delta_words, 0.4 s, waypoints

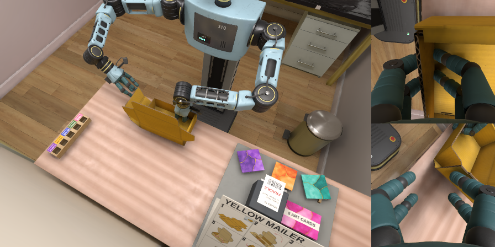R -247 822 628, 66 69 -30, 15 -51 -85, 46, tips 19 -32 131, 19 31 131, -19 32 131, -19 -32 131. L -6 893 526, 2 99 12, -42 12 -90, 0, tips 19 5 130, 19 -7 130, -19 -6 131, -19 6 130. Base. Camera 911, 0 88 48, 100 0 0

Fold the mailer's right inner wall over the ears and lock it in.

R right 18 up 12 near 24 tipnear 16 ccw 15 tipleft 4 open 4t500497500i500504500m500503500r500497500 L left 1 down 5 away 1 tipnear 1 tipright 2t500477486i500534474m500536471r500467475 B500500500
